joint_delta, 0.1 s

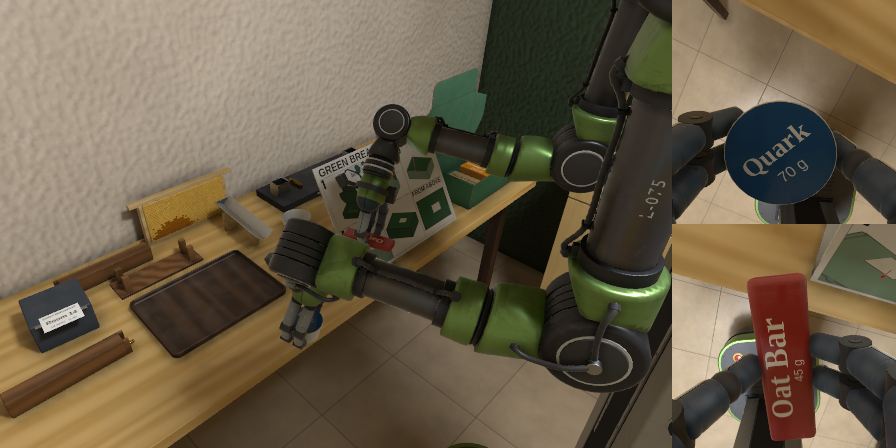R joints -7 -4 102 39 -89 98, 457 -103 191, 7 -1 -100, 0 -100 1, 27, tips 0 -21 145, 12 22 146, -12 23 146. L joints 4 -9 107 41 -89 85, 454 177 190, 21 -1 -98, 1 -100 1, 46, tips 0 31 145, 12 -32 146, -12 -32 146. Torso joints 838. Base. Camera 150 679 794, 36 -74 -56, -90 -44 0

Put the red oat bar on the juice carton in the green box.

R505500501504494499485t500514496i500487495m500489497 L496497505498502504485t500487497i500512497m500512497 B500469484
